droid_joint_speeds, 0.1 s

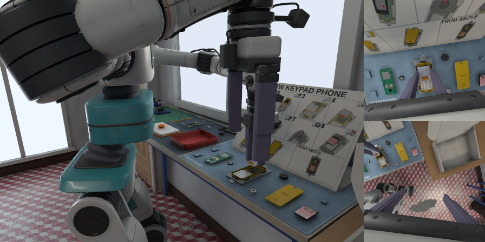R joints 118 89 -95 123 -77 109 -144, 312 -400 1033, 0 0 -100, 0 -100 0, 128. L joints 81 -3 -96 69 -97 82 -78, 459 -76 831, 0 0 -100, 47 -88 1, 37. Torso joints 356. Base. Camera 171 -805 1187, 7 96 -28, 100 -8 -3

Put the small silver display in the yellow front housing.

[0.00, 0.00, 0.00, 0.00, 0.00, 0.00, 0.00, 0.00, -0.06, -0.06, -0.03, -0.13, 0.00, -0.03, -0.11, 0.73, 0.000, 0.000, 0.000, 0.00]
